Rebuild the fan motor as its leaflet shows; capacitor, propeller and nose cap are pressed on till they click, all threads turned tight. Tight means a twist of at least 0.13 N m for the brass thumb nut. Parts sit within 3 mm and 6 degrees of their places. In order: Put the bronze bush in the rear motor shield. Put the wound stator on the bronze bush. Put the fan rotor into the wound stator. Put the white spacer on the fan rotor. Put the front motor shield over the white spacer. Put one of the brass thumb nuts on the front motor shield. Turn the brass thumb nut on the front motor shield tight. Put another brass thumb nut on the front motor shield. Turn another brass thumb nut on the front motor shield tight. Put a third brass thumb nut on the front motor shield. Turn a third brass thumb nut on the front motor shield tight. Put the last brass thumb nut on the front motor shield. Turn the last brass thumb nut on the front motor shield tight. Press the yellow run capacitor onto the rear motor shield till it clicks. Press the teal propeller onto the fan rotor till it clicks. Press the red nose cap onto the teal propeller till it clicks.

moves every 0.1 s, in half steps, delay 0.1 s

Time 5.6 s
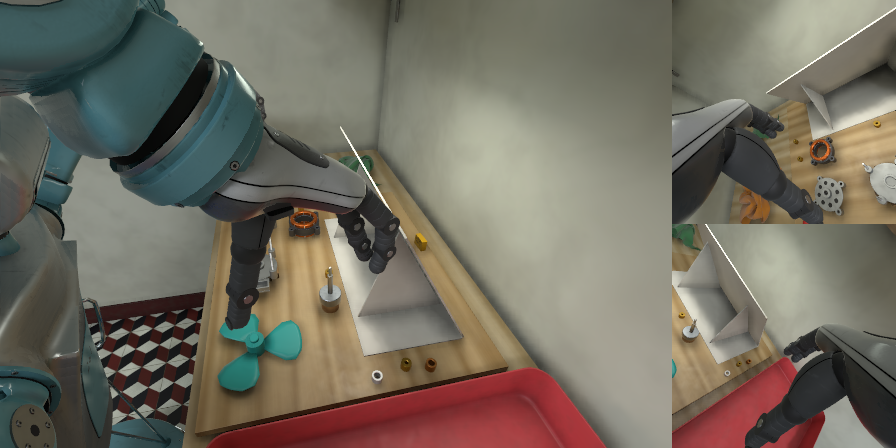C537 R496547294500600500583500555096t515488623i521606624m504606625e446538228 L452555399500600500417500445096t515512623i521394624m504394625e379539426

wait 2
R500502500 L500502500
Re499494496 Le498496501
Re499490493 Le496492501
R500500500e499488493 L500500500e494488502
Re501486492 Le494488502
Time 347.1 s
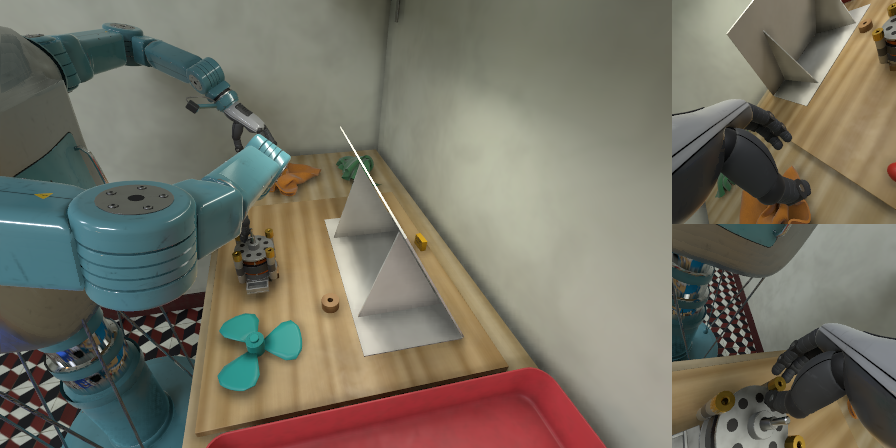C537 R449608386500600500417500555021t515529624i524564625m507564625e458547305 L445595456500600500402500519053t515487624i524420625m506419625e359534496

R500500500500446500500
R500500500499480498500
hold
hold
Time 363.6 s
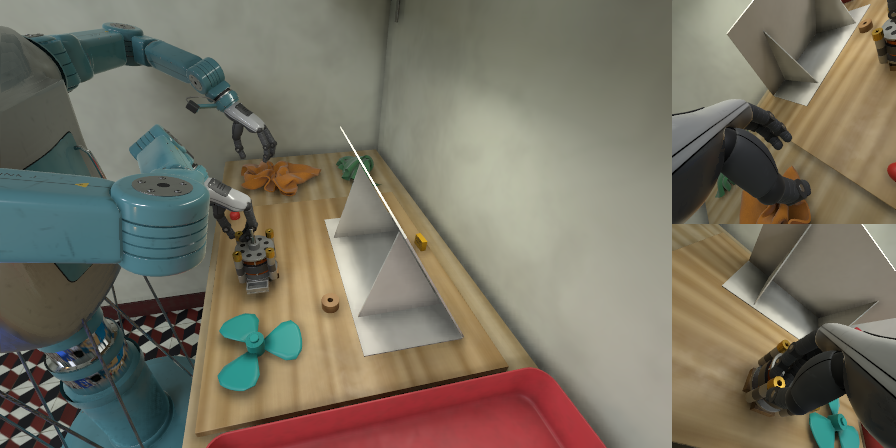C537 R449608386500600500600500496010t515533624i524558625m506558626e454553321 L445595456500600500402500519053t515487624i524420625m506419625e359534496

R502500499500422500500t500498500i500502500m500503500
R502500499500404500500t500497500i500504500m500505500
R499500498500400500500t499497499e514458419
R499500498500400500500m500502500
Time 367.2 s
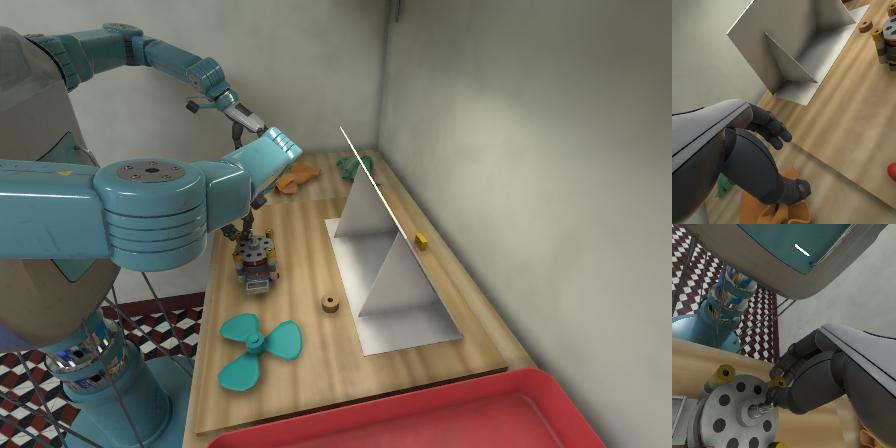C537 R449608386500600500405500531009t515534624i524557625m506559625e457546316 L445595456500600500402500519053t515487624i524420625m506419625e359534496

R502500499500602500500
R503500500500600500500t501512496i499494498m500493497e506452434
R503500500500584500500t501513496i498493498m500492497
R503498500502566499500
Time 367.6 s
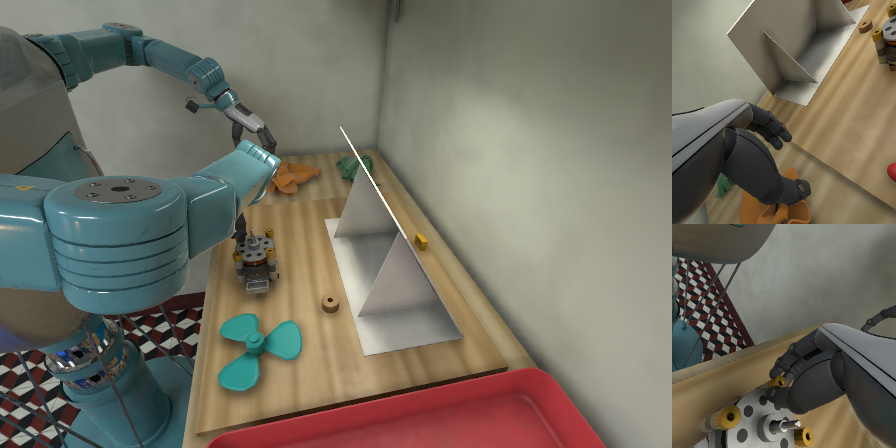C537 R449609386500600499452501588009t516535624i524557625m506559625e459538298 L445595456500600500402500519053t515487624i524420625m506419625e359533496

R503500500502556499500e502442496
R503500500500552500500t500513496e499436511
R502500499500552500500
R502500499500556500500
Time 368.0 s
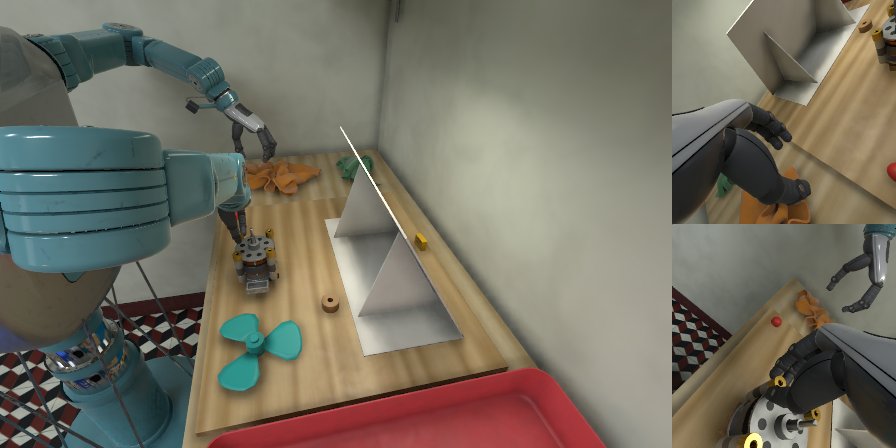C537 R449608386500600500487500599009t516534624i524557626m506558625e459528299 L445595456500600500402500519053t515487624i524420625m506419625e359534496

R502500499500562500500
R503500497500564500500
R503500497500580500500e499552511
R504500499500598500500
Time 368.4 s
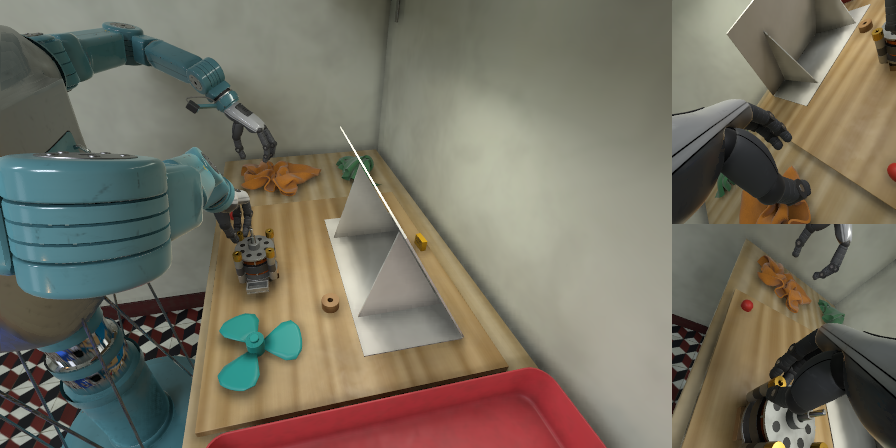C537 R449608386500600500530500595009t515535624i524557626m506559626e458535296 L445595456500600500402500519053t515487624i524420625m506419625e359533496

R504500499500610500500e496552565
R504500499499612498500
R503500497499612498500e484544594
R503500497499610498500
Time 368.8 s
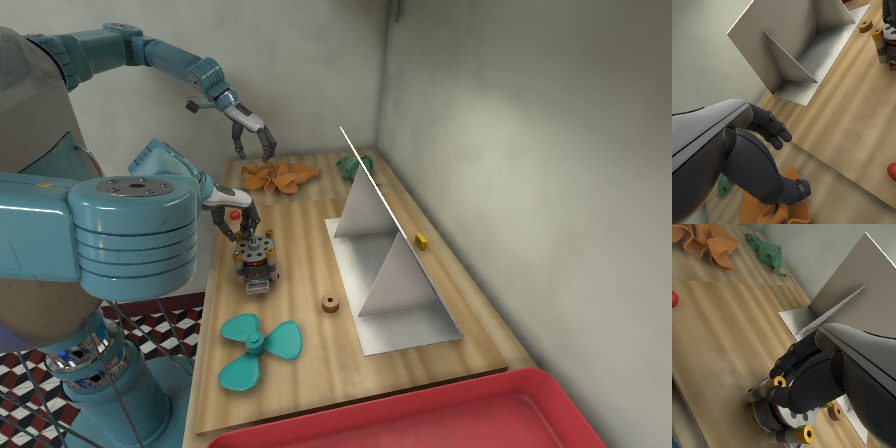C537 R449608386499600500588501548009t516534624i524557626m506558625e457546308 L445595456500600500402500519053t515487624i524420625m506419625e359534496

R502500496499574498500
R500500497499530498500
R500500497499506498500
hold
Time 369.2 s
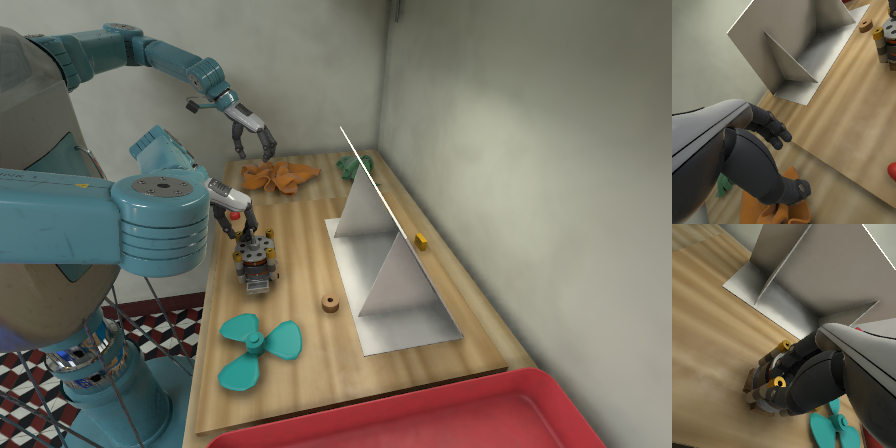C537 R449608386500600501600500495009t516534624i524557625m506558625e454553321 L445595456500600500402500519053t515487624i524420625m506419625e359534496

Rt499512497i499495498m500495498
Rt499505499i500498499m500498499
Rt500499500i500501500m500501500
R503500497498496501500
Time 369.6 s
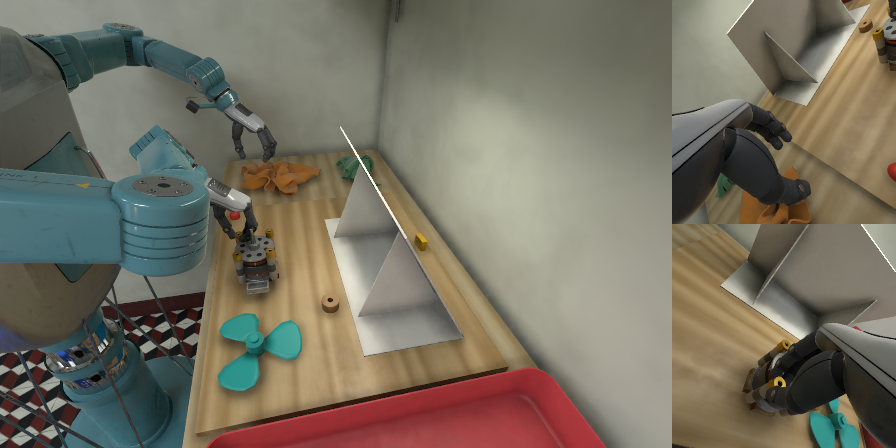C537 R449608386500600501600500495009t515533625i524557625m506558626e454553321 L445595456500600500402500519053t515487624i524420625m506419625e359534496

R503500497498492501500t500499500i499502500m500502500
R502500499500464500500t500499500i500502500m500503500e512478471
R500502500500428500500t500497499i500505500m500505500
R499500498500406500500t500496499i500506500m500505500e521458421
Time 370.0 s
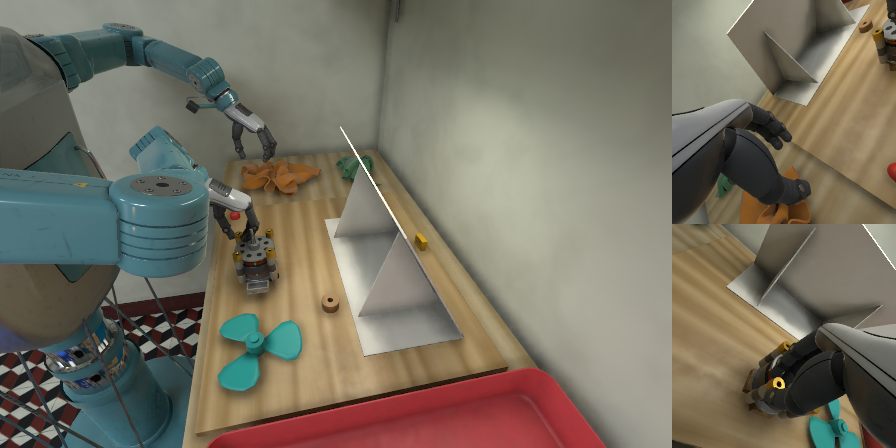C537 R449608386500600500600500506014t516530625i523559625m506560626e455551319 L445595456500600500402500519053t515487624i524420625m506419625e359534496

R499500498500400500500t499497499
R499500498501398502500t499500500i500502500e511456419
R497500500501398502500
R499498498501400502500t500502500
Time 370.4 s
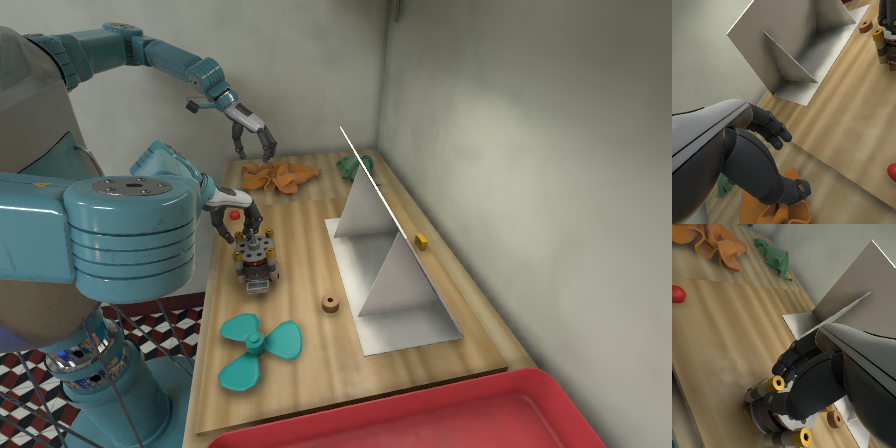C537 R449609386500600499572500569023t515527624i524565625m506564626e458543303 L445595456500600500402500519053t515487624i524420625m506419625e359534496

R497500500501400502500e502428477
R498498501501418502500
R500498503501440502500e498426528
R501498502501454502500
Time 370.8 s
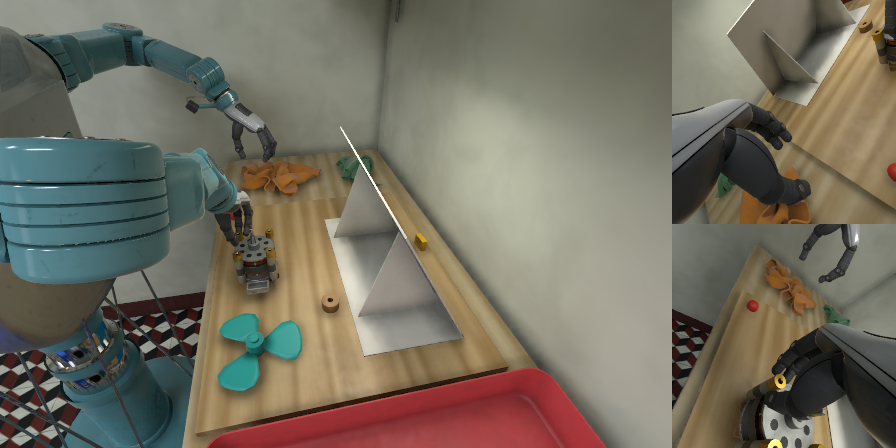C537 R449609386500600499512501599021t515529624i524564625m506564625e459529298 L445595456500600500402500519053t515487624i524420625m506419625e359534496

R503498500503458500500e498476515
R501498502502456499500e502536487
R500500500500446500500e505592475
R499500498498436501500e500610484
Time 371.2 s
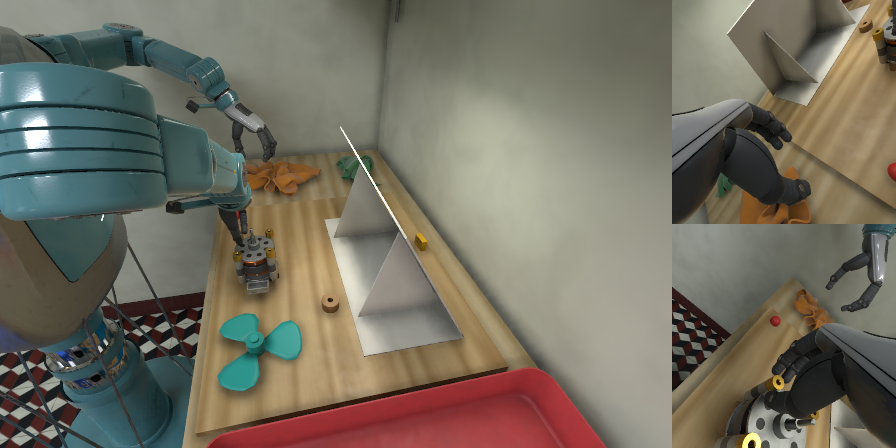C537 R449608386501600500479500598021t515529624i524564625m506565625e458526300 L445595456500600500402500519053t515487624i524420625m506419625e359534496

R500502497500426500500
R500500500500414500500
R498500501500404500500
R498500501500402500500
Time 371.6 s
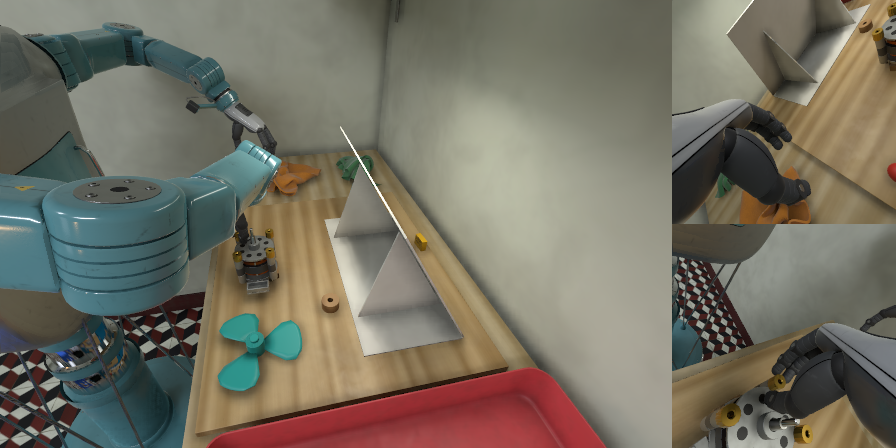C537 R449608386500600500432500573021t515529624i524564625m506565625e458544303 L445595456500600500402500519053t515487624i524420625m506419625e359534496

R500500500500416500500e490504580
R500500500500454500500
R501500502499486498500
hold
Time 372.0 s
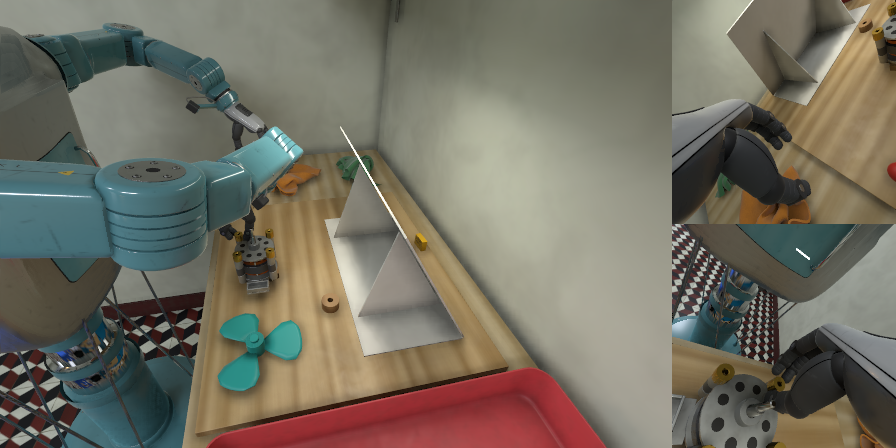C537 R449608386499600501403499526021t515529624i524564625m506565625e456546317 L445595456500600500402500519053t515487624i524420625m506419625e359534496

hold
R500502500
hold
R500502500
R500502500
hold
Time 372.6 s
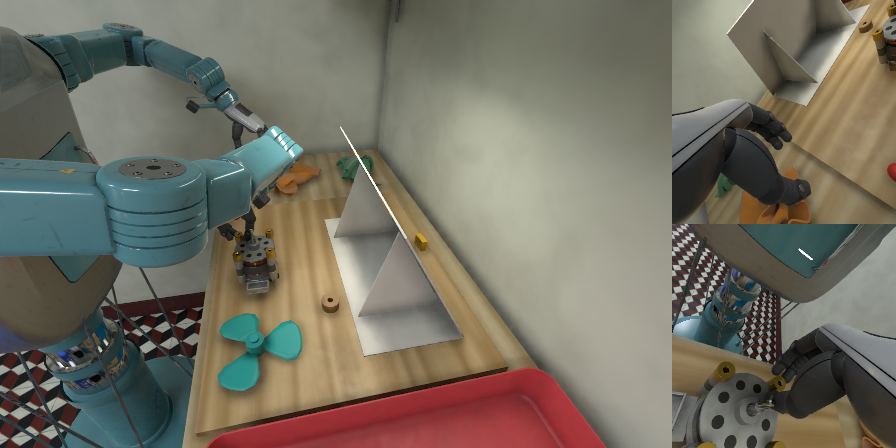C537 R449608386500600500403500525021t515529624i524564625m506565625e456546317 L445595456500600500402500519053t515487624i524420625m506419625e359534496

hold
Rt500501500i500498500m500498500
Rt500504500i500495500m500495500
R500500500500502500500i500495500m500495500
R500500500500504500500t500504500i500495500m500494500
Rt500504500i500494500m500494500
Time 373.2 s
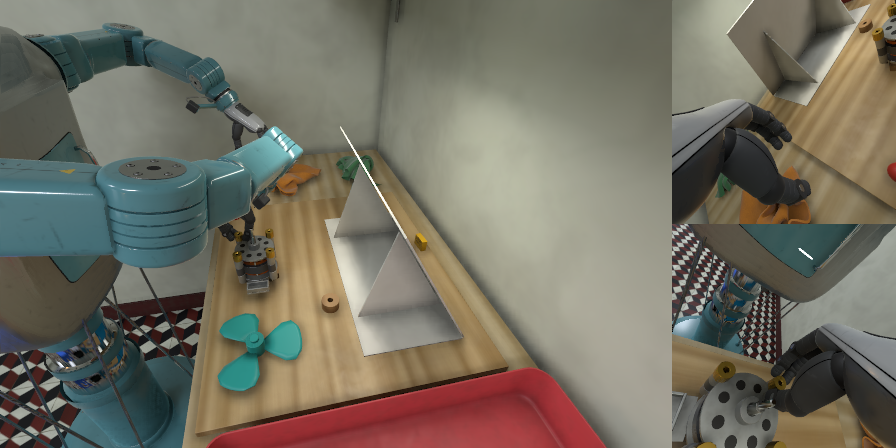C537 R449609386500600500403500526014t515532624i524561626m506561626e456546317 L445595456500600500402500519053t515487624i524420625m506419625e359534496

R500500500500502500500t500501499i500498499m500499499
R500500500500504500500t500506498i499497498m500497498
R502502499t501512496i499496498m500496497
R502500499500502500500t501513496i499494498m500494497
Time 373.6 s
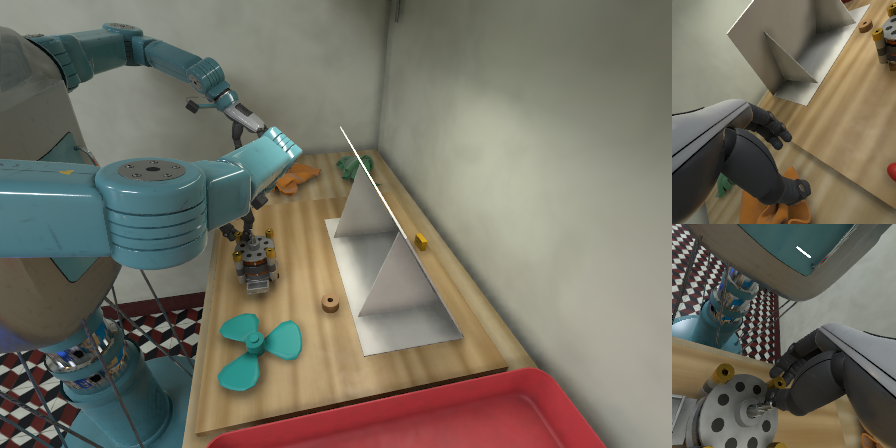C537 R449609386500600500404500528012t515532624i524559625m506559626e456546317 L445595456500600500402500519053t515487624i524420625m506419625e359534496

R500500500500510500500
R500500500500548500500
R500500500500586500500e510486417
R502500499502602499500
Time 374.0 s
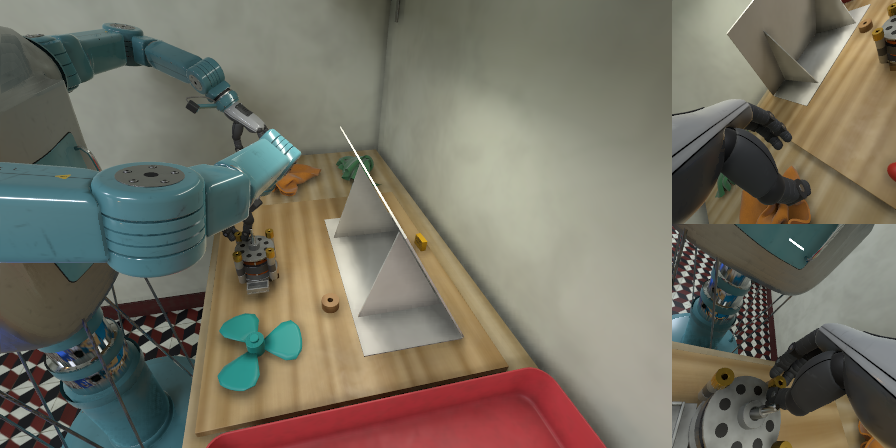C537 R449609386500600500410500543010t515534624i524558625m507559625e457546312 L445595456500600500402500519053t515487624i524420625m506419625e359534496

R503500500502600499500e506452431
R503500500500584500500
R502500499501566502500
R503500500501556502500e502442499
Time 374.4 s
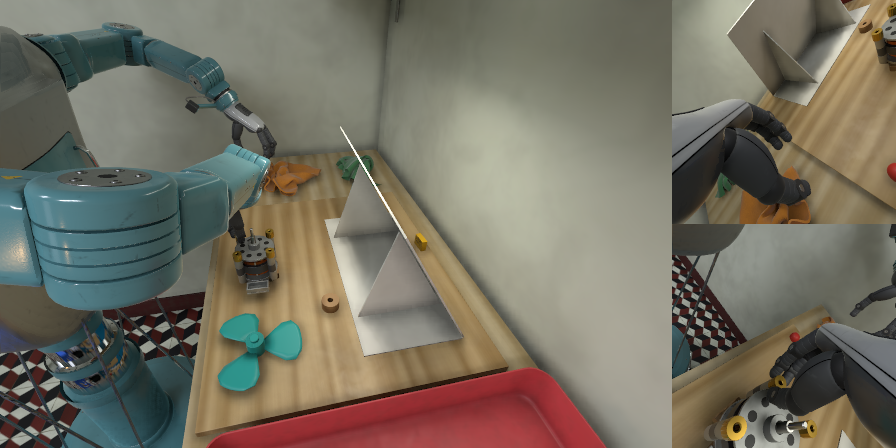C537 R449609386501600499458501591010t515534624i524559625m507559625e459538298 L445595456500600500402500519053t515487624i524420625m506419625e359534496

R502500499500552500500
R499500498500552500500
R499500498500556500500
R502500499500562500500
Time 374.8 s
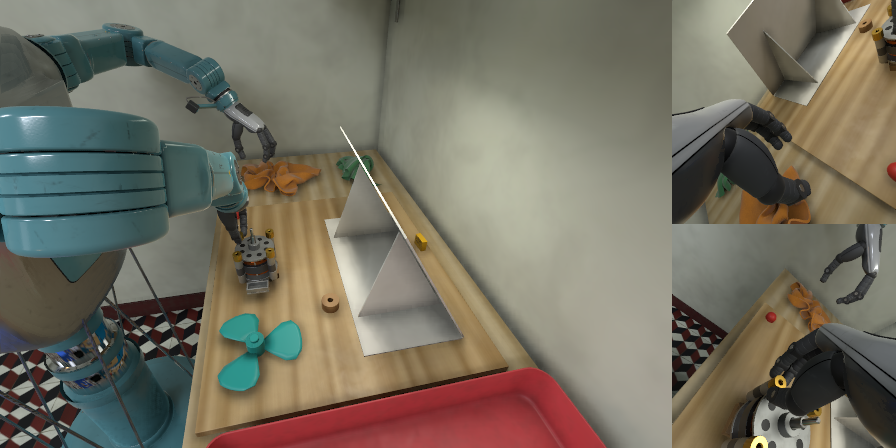C537 R449609386500600500497500600010t515534624i524558625m507559625e459528298 L445595456500600500402500519053t515487624i524420625m506419625e359534496

R503500500500564500500t503511497i498494498m499493497
R503500500499580498500e499550511
R503500500499598498500
R503500500502610499500e494552563
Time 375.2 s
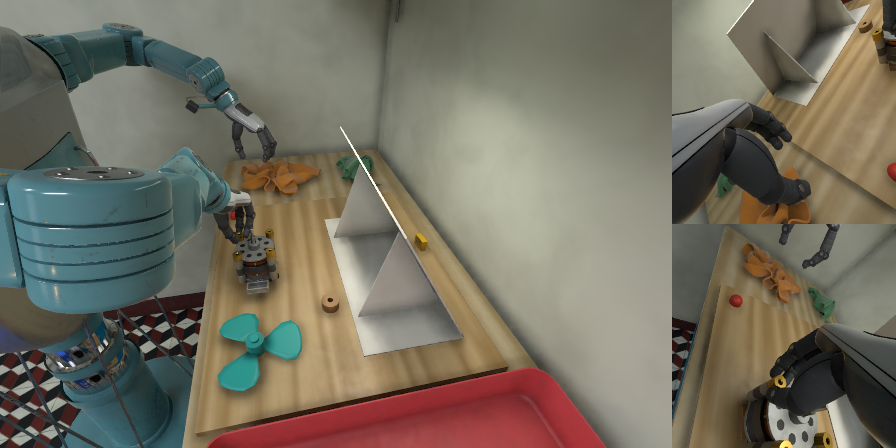C537 R449609386500600499545501589010t516534624i524559625m506559625e459538297 L445595456500600500402500519053t515487624i524420625m506419625e359534496

R502500499502612499500
R502500499499612498500t500512497i499493498m500496499e484546591
R502500499499608498500
R502500499499574498500
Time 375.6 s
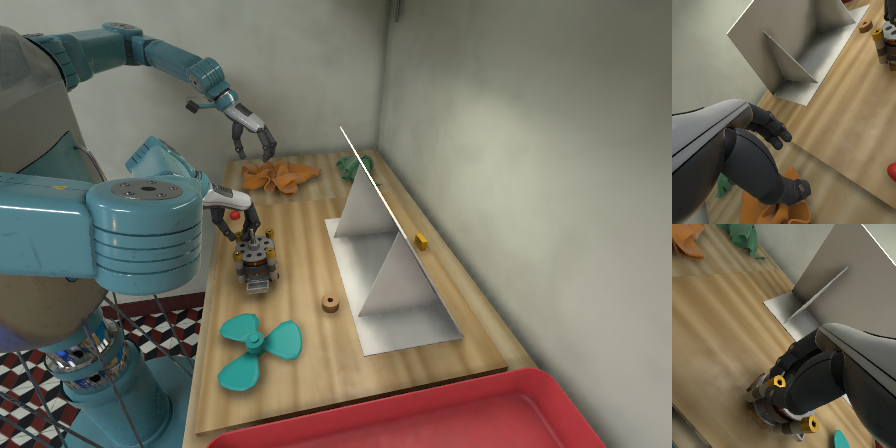C537 R449609386499600500598500519010t517533624i524558625m506557625e455552317 L445595456500600500402500519053t515487624i524420625m506419625e359534496

R502500499499532498500
hold
Rt499513496
Rt499511496i499495498m500497498
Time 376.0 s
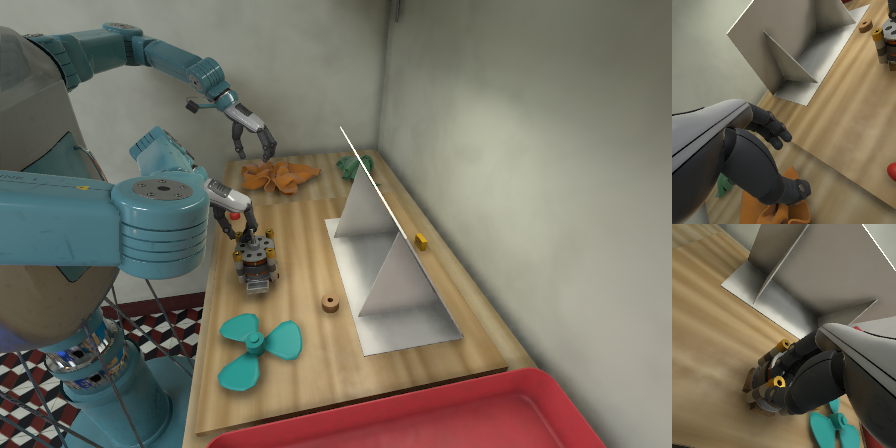C537 R449609386500600501600500495010t517533624i524558625m506557625e453554321 L445595456500600500402500519053t515487624i524420625m506419625e359534496

Rt500504498i499498499m500499499
R502500499498498501500t501500500i500501500m500501500
R502500499498496501500t501499500i500501500
R502500499500494500500t500498500i500502500m500502500
R502502499500464500500t500498500i500502500m500503500e513478473
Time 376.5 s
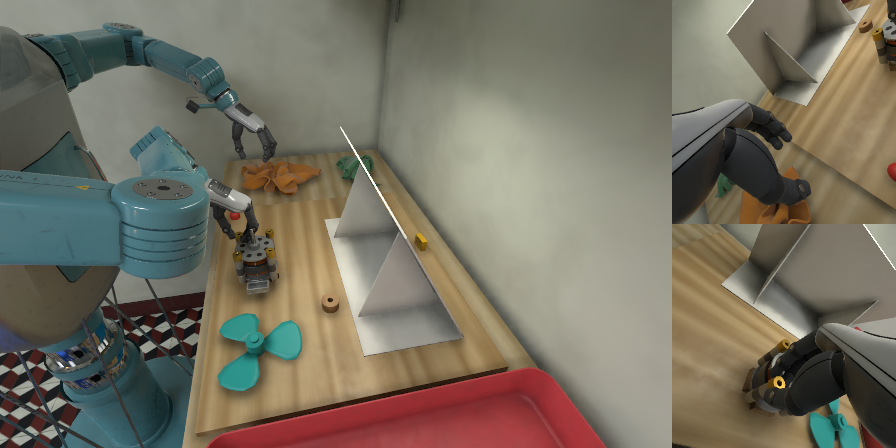C537 R449609386500600500600500496013t517531625i524559625m506558625e454554321 L445595456500600500402500519053t515487624i524420625m506419625e359534496

R500502500500428500500t500497500i500504500m500505500
R500500500500406500500t500497500i500505500e521458423
R500500500501400502500t500498500m500502500
R500500500501400502500t499500500m500502500e510456420
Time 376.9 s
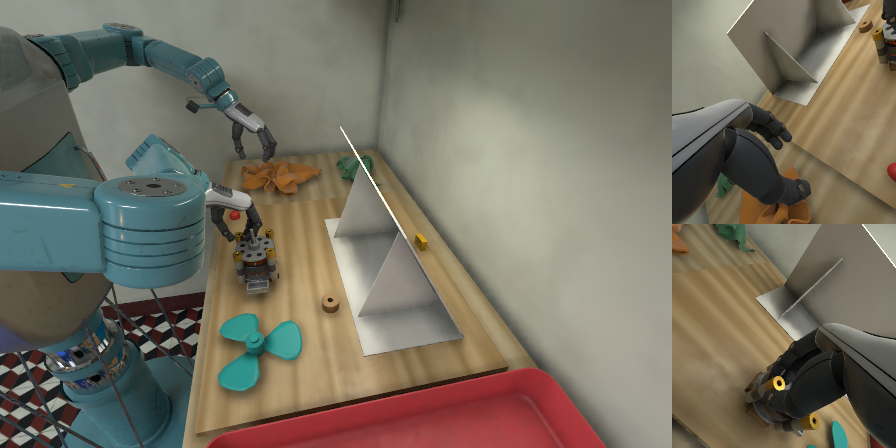C537 R449609386500600500592500539019t517528624i524563625m506562625e457548311 L445595456500600500402500519053t515487624i524420625m506419625e359534496

R499500498501400502500t499501500
R497500500498400501500
R497500500500402503500e503432482
R498500501503420503500
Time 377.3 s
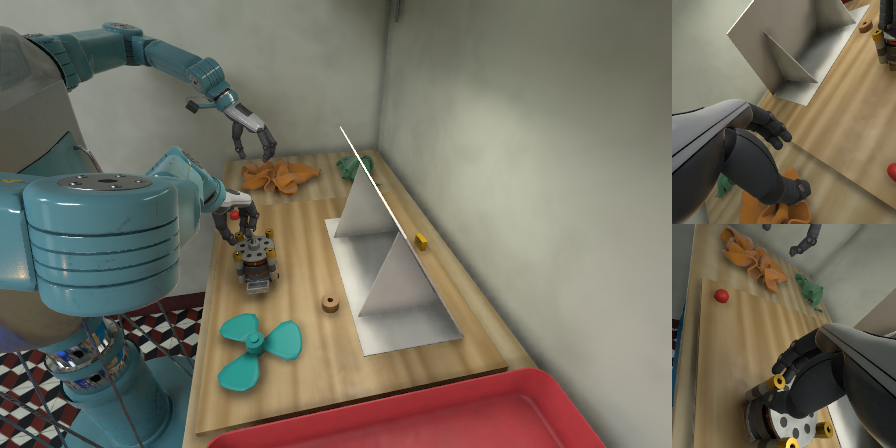C537 R449609386500600499542501591021t516528624i524565625m506563624e458538297 L445595456500600500402500519053t515487624i524420625m506419625e359534496

R504500502503442500500m500502501e498428525
R506498500500454500500t497501500
R508498501500458500500t495501499e497470521
R508500503502456499500t493501500e504538489
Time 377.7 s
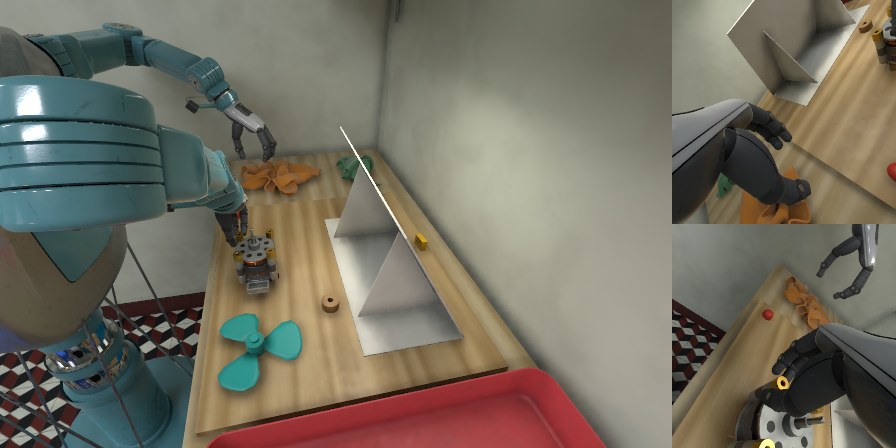C537 R448609386500600499495501600022t521528625i524565625m506565625e458523301 L445595456500600500402500519053t515487624i524420625m506419625e359534496

R505502503502446499500t490501499e505594472
R507502502500436500500t488501500e500612482
R508502501500426500500t486500500
R508504501500414500500t485498500
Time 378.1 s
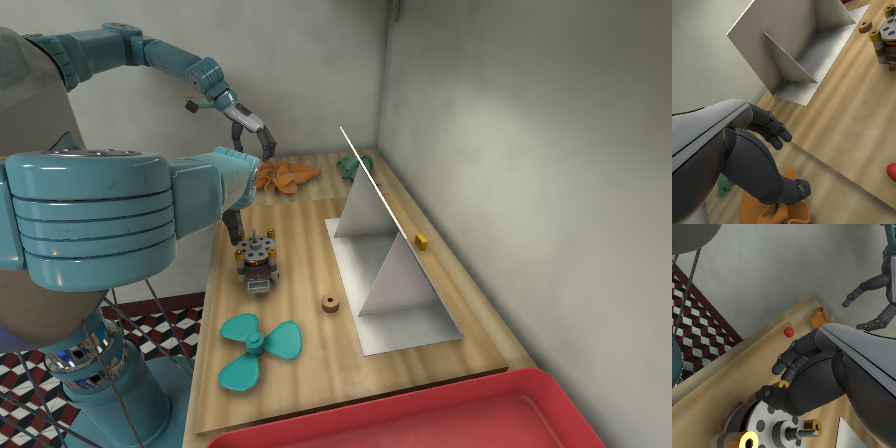C537 R448608386500600499458501591019t523531624i524565625m506565625e459537299 L445595456500600500402500520053t515487624i524420625m506419625e359534496

R510504502503404500500t484495500
R498502501501400502500t498498500
R497500500500414500500t503498500e489508584
R497500503498452501500t505498501
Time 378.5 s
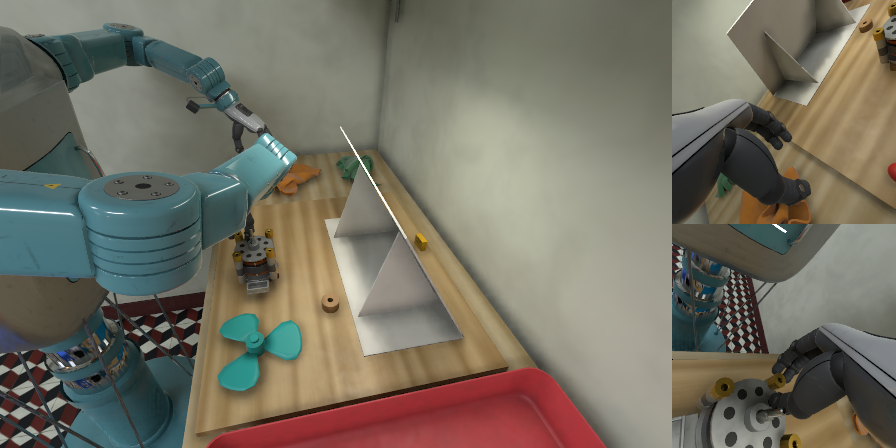C537 R450609386501600500411501545020t509530624i524565625m506565625e457547311 L445595456500600500402500519053t515487624i524420625m506419625e359534496

R498500501t505499501
hold
Rt503500500
Rt501505500i500496500m500496500
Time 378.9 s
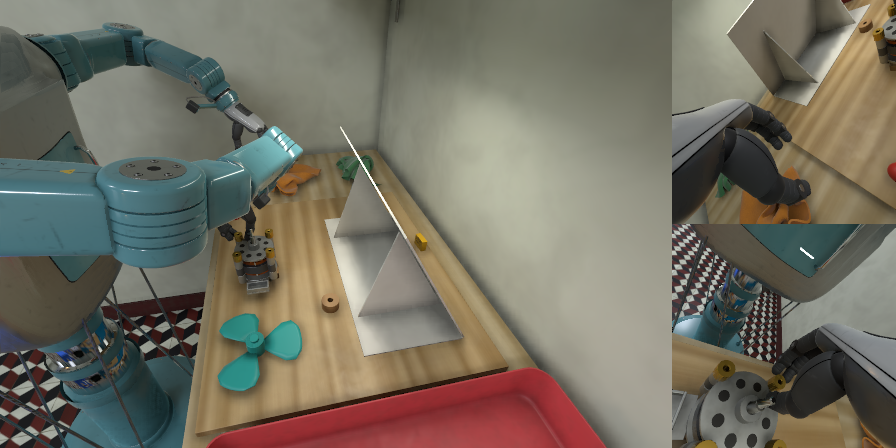C537 R449609386500600500403500525022t514528625i524565625m506565625e456546318 L445595456500600500402500519053t515487624i524420625m506419625e359534496

Rt500506500m500495500
R500500500500502500500i500496500m500495500
R500502500500504500500t500506500i500495500m500495500
Rt500506500i500495500m500499500
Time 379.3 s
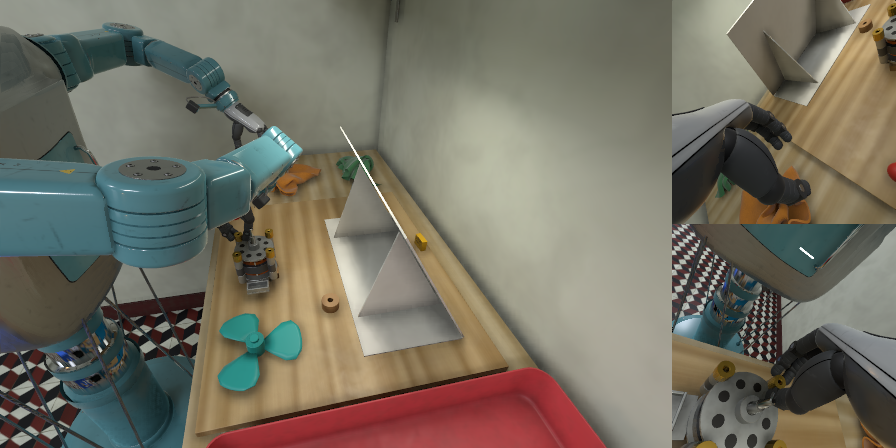C537 R449609386500600500403500526014t515533625i524561625m506561625e456546317 L445595456500600500402500519053t515487624i524420625m506419625e359534496

R500502500500502500500t500505498i499498499m500498498
R502502499500504500500t501510496i499497498m500496497
Rt502514495i498495498m500493497
R500500500501502502500i499494498m500494498
